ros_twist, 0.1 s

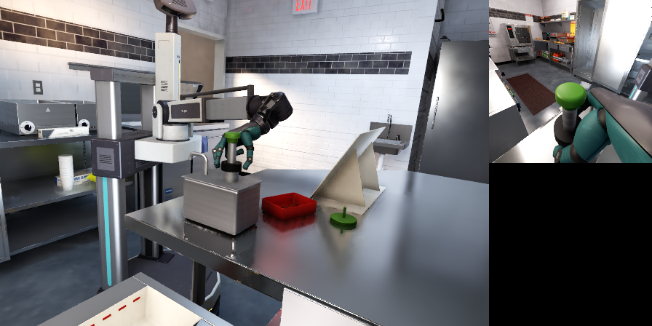R 506 -568 1058, 5 -57 -82, -100 -8 0, 63, tips 15 8 122, 24 86 123, 6 87 123, -8 29 69, -18 32 60. Base. Camera 719 -1346 1241, -22 95 -22, 97 23 6

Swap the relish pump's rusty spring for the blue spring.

twist: {linear: {x: -0.006, y: 0.000, z: 0.001}, angular: {x: 0.02, y: 0.01, z: 1.99}}
gripper: {position: 0.062}
thumb: {thumb_x: 0.000, thumb_y: 0.000, thumb_z: 0.000}
index: {index_x: 0.001, index_y: -0.012, index_z: 0.001}
middle: {middle_x: -0.001, middle_y: -0.016, middle_z: 0.000}
ring: {ring_x: -0.001, ring_y: 0.002, ring_z: 0.014}
little: {little_x: 0.001, little_y: 0.007, little_z: 0.030}
cmd_vel: {linear: {x: 0.000, y: 0.000}, angular: {z: 0.00}}
